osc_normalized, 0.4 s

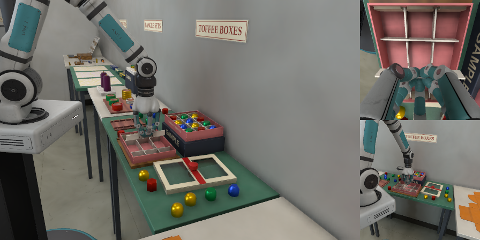R 440 141 75, 0 0 -100, 90 -43 0, 5, tips 0 -13 146, 11 -4 146, 6 8 148, -5 6 147, -10 -3 148. Base. Camera 631 -782 473, -6 94 -34, 100 8 3

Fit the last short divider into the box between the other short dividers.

[-0.001, -0.001, -0.068, -0.041, -0.110, 0.027, 1.00, 0.000, 0.000, 0.000, 0.000, 0.000, 0.000, -0.012, -0.005, -0.012, 0.000, 0.000, 0.000, 0.000, 0.000, 0.000, 0.000, 0.000, 0.000]
